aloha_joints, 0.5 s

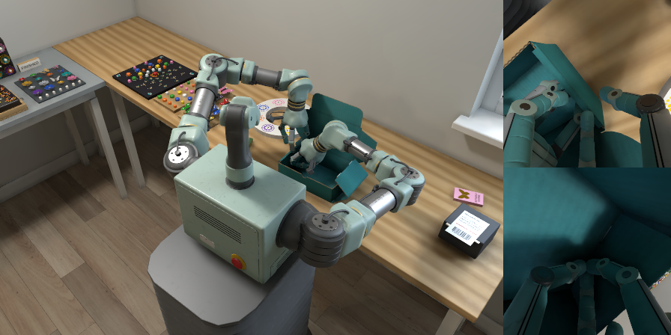R joints 79 14 -85 94 105 -68 7, 483 128 23, 1 59 -81, 1 81 59, 0, tips 0 -9 146, 7 2 146, -6 3 146. L joints 109 32 -109 97 -101 99 113, 492 158 89, -9 0 -100, 13 99 -1, 36, tips 0 26 147, 20 -24 147, -18 -10 145. Torso joints 246. Base. Camera -519 -487 1032, 58 48 -66, 62 -78 -3
[1.901, 0.553, -1.900, 1.690, -1.760, 1.727, 1.970, 0.26, 0.000, 0.026, 0.147, 0.020, -0.024, 0.147, -0.018, -0.010, 0.145, 1.378, 0.249, -1.477, 1.642, 1.830, -1.186, 0.120, 0.00, 0.000, -0.009, 0.146, 0.007, 0.002, 0.146, -0.006, 0.003, 0.146, 0.246, 0.000, 0.000, 0.000]

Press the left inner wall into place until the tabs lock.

[1.876, 0.591, -1.887, 1.808, -1.855, 1.649, 2.213, 0.30, 0.000, 0.026, 0.146, 0.021, -0.014, 0.147, -0.034, -0.016, 0.152, 1.378, 0.246, -1.476, 1.636, 1.833, -1.187, 0.115, 0.00, 0.000, -0.006, 0.145, 0.003, 0.001, 0.144, -0.002, 0.003, 0.144, 0.246, 0.000, 0.000, 0.000]
